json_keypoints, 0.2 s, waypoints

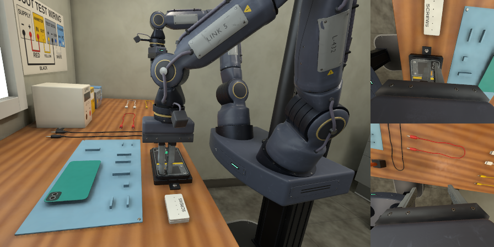R 370 -361 1037, 0 -1 -100, 14 -99 1, 80. L 439 153 851, 0 0 -100, 99 -11 0, 7. Camera 550 571 1085, -33 -90 -27, -94 32 7
{"right": {"points": [369.6, -359.7, 1156.9, 363.1, -311.1, 1036.5, 377.4, -410.1, 1037.2]}, "left": {"points": [438.6, 153.6, 970.7, 452.3, 151.8, 850.8, 425.6, 154.8, 850.7]}}

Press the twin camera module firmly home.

{"right": {"points": [369.6, -359.5, 1157.0, 363.1, -311.0, 1036.6, 377.3, -409.9, 1037.4]}, "left": {"points": [438.7, 153.7, 968.1, 452.5, 151.9, 848.1, 424.3, 155.0, 848.2]}}
